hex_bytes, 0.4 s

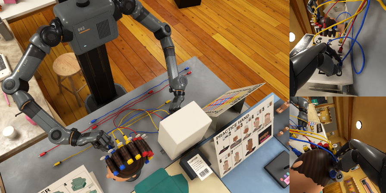R -170 915 313, 68 59 -44, 73 -58 36, 2, tips 16 35 123, 25 61 125, 6 45 64, -14 43 56. L 185 1133 562, 35 67 -65, 65 33 69, 2, tips 15 -34 123, 25 -60 125, 6 -45 63, -14 -43 56. Camera 1196, -1 84 54, 100 1 0

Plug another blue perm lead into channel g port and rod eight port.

8107F64BA93672D8BCE3E7FD7AC80081185D7FB8007F38477FF7EC83B81092F50D6FC77D705E4480785A8088047A27FF8008138487FF80D83B
